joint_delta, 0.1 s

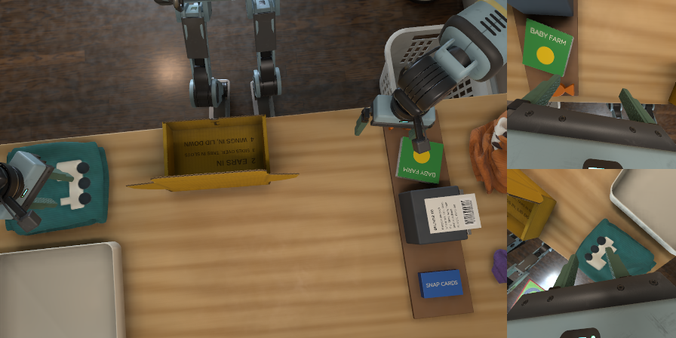R joints 118 68 -92 105 101 -84 -16, 474 -349 177, -1 20 -98, 79 -60 -13, 51. L joints 133 77 -123 133 -104 71 -131, 383 338 108, 15 -1 -99, -14 -99 -1, 110. Torso joints 421. Base. Camera 573 30 942, -15 1 -99, 7 100 0

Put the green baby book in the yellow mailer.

R500499500499500500501500 L499500500498500499498501 B505528495
